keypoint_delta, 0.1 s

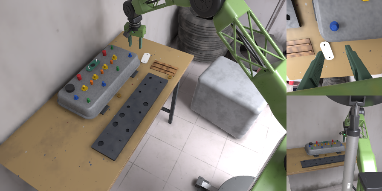R -44 810 1034, -1 100 0, -94 -1 34, 52. Camera 933, 0 77 63, 100 0 0

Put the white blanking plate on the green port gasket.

R538529523503500502501501498
